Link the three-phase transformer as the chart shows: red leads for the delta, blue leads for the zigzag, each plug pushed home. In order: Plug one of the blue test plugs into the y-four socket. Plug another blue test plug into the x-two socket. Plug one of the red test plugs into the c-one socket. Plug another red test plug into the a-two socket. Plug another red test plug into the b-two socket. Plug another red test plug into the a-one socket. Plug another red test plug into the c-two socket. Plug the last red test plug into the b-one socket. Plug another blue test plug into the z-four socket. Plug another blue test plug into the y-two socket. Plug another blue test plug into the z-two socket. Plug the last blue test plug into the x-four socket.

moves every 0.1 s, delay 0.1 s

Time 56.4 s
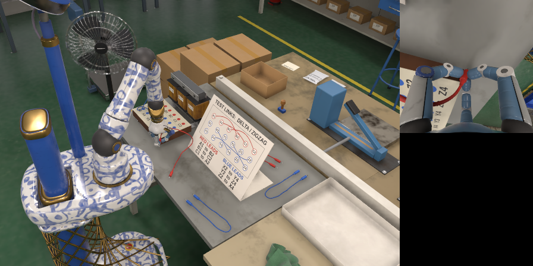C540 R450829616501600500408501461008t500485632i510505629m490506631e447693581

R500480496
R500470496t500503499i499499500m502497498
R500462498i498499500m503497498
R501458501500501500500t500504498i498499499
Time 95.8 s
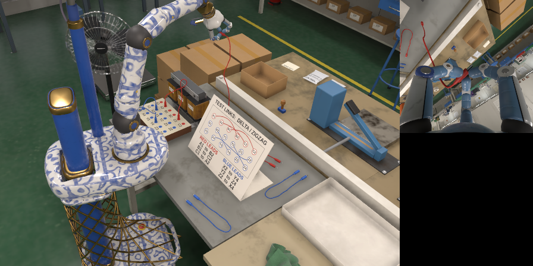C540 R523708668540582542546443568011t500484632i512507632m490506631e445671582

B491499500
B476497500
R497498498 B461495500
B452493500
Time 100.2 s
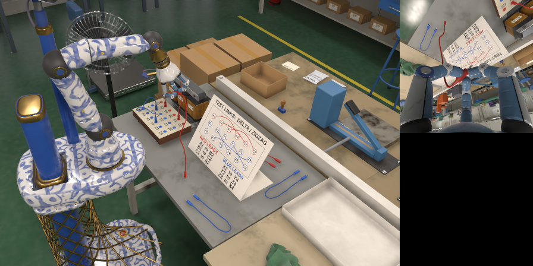C540 R479728575531594510554473580011t500484632i511506632m490506632e384670537

R503528504497498503500t500504497i500499500m501496499
R501529509498496503500i500498500m501496498
R500519508499496502500t500505496i499498499m502496497
Rt500506496i498497499m503495497
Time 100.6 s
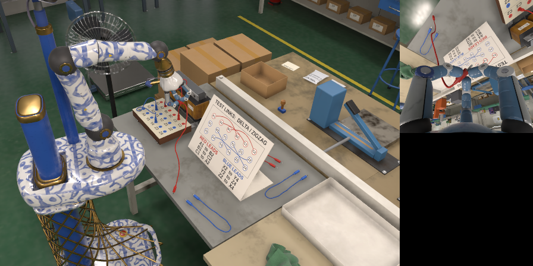C540 R480738577527596509553478582011t500484632i512506632m490506632e388669539

Ri499498499m502496497
Rt500504497i500499500m501496498
R501501501
R500511506498496501500
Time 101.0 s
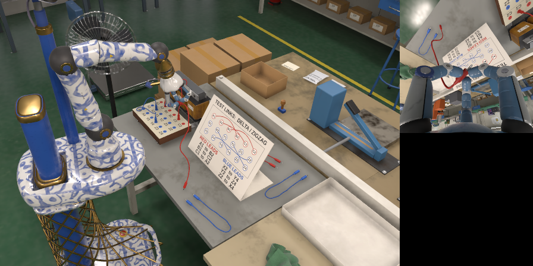C540 R479739578527596509552478583011t500484632i512506632m490506632e388669539

R500525513497490502500t500505497
R501536521496484503500
R500540524495480503500i499498499m502496498
R498541526495476503500t500506496m503495497
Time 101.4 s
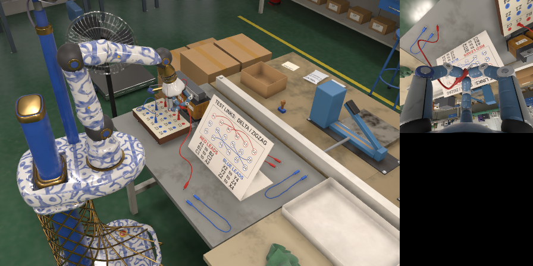C540 R480750584522597508538484591011t500484632i512506632m490506632e394668543

R496541526494473503500i498497498
R494540525494470502500
R490540524494468502500
R486538523494465502500m503494497
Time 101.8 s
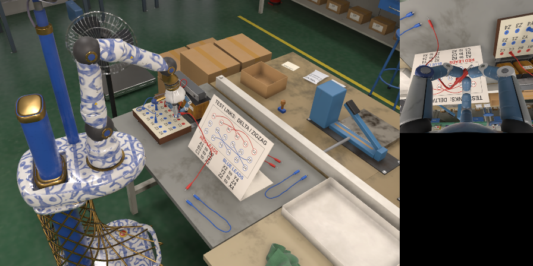C540 R477767594515599507500493600011t500484632i512506632m490506632e405667552

R483537521494463503500
R480536519494461503500
R479535518494461504500
R478535518495461503500
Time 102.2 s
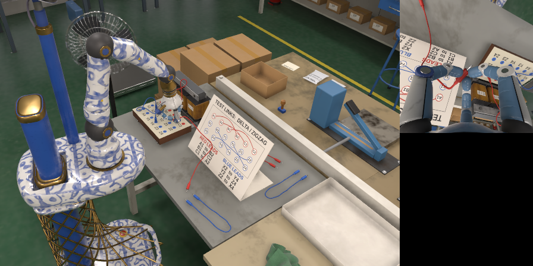C540 R470783603507600504449500586011t500484632i512506632m490506632e413668562

R478536517496461503500
R477537514497461503500
R477537512498462502500
R478537510499465501500
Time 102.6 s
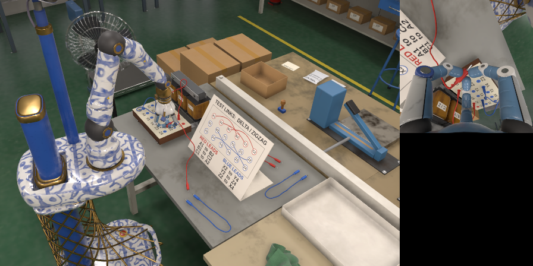C540 R459800610501600500408501539011t500484632i512506632m490506632e423673575

R480537508500469501500e515513525
R483535507501474500500e515514524
R486530505501479500500
R490524503500485500500
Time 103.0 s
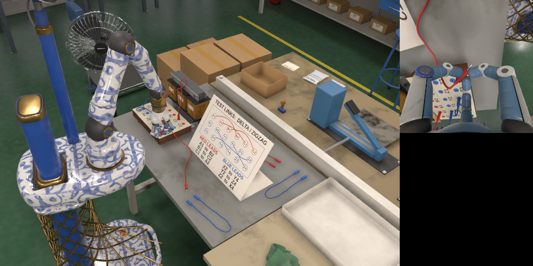C540 R452813613500600500400500504011t500484632i512506632m490506632e428677583

R494520502500490500500i498498500m503494496
R497514502501495500500t500505497i499499500
R499508500t500504497i500499500m502496497
R500503499
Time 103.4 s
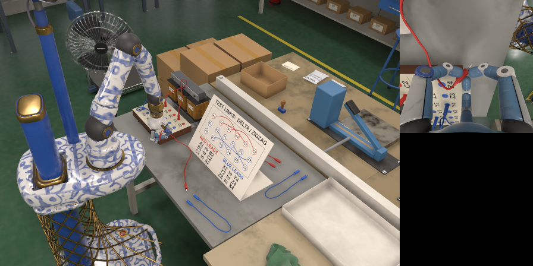C540 R450821614500600500400500491011t500484632i512506632m490506632e433682589

hold
R500500500
hold
hold
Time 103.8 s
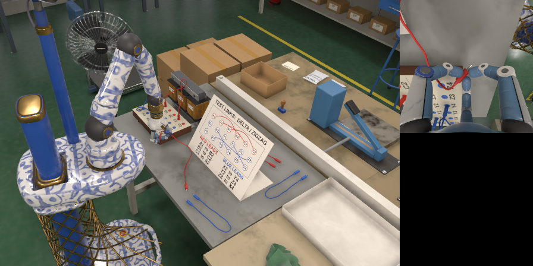C540 R450822614500600500400500491011t500484632i512506632m490506632e434682590

R500503501
R500507501499499500500
R500510501
R500511501500500499500
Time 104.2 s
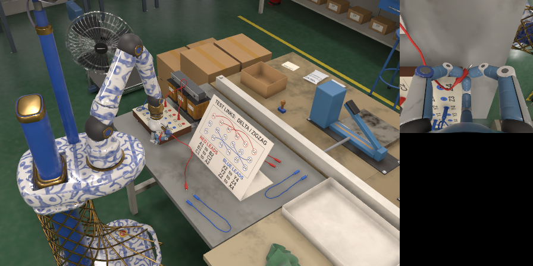C540 R450824614500600499400500491011t500484632i512506632m490506632e434683591

R500511501
R500509501500499500500
R500508502500493500500t500503499i498500498m501497499
R499507504500486500500i497500498
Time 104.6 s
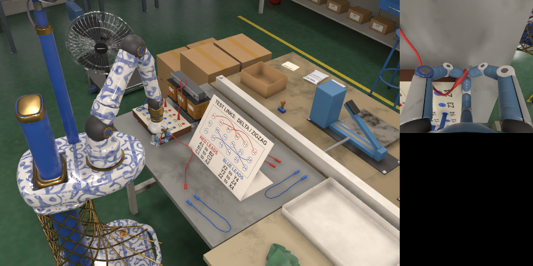C540 R450828614500600500401500490010t500485631i512505632m490506631e436686595

R499505506500481500500i497499498m502496498
R500502506500480500500t500504497i497499498m504496497
R500501505500485500500t500506496
R499500504500492499500i498499499
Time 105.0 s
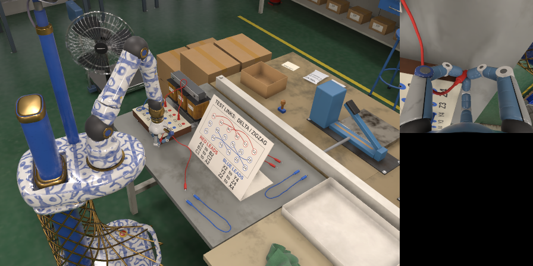C540 R450829616500600500406500465009t500484632i509505630m490505631e438688595

R500498501500496499500t500506497m504496497
R500496499t500504498m502496498
R500490497500500500500t500505498i497498498m503496498
R500482496t500504498i498498499m502496498
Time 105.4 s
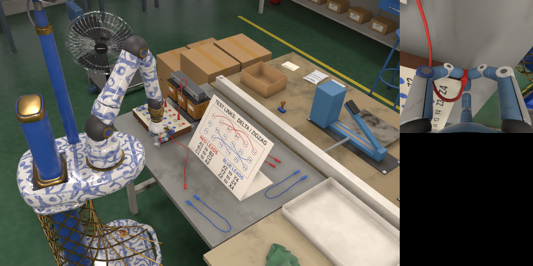C540 R450829616501600500408501460008t500486631i509506630m491505631e438688595

R500472496t500503499i499499500m502497499
R500464498e482477473
R501460503500502500500t500503498i499498499m502497498
R502461510501505500500i498498498m503497497
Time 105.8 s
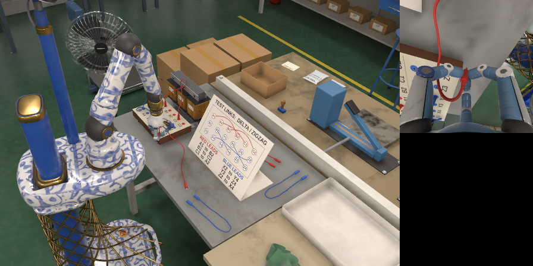C540 R450816615501600500408501461008t500486632i509506631m490506632e433681587

R506467523502510498500t500504497i497497497
R510474534503515497500m504496497
R513482545504520497500
R516488553505523496500t500504498i498497498m503497498
